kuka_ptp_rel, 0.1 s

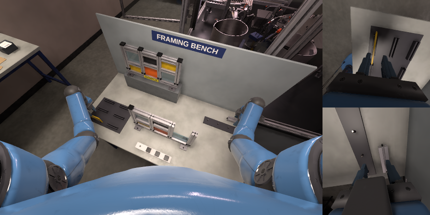R joints 38 26 59 0 -85 -104, 477 -531 65, 0 0 -100, 91 -42 0, 54. L joints 30 27 66 0 -93 -145, 529 469 113, -1 0 -100, 90 -43 -1, 32. Torso joints 845. Base. Camera 100 -4 909, 50 0 -87, -1 -100 0

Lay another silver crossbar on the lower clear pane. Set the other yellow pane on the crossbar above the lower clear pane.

R: PTP_REL {A1 0.00, A2 -0.07, A3 0.16, A4 0.00, A5 -0.07, A6 0.00}
L: PTP_REL {A1 0.03, A2 -0.03, A3 0.05, A4 0.02, A5 -0.02, A6 -0.03}
SET_base({forward 3.9, left -6.5, turn_left 0.64})
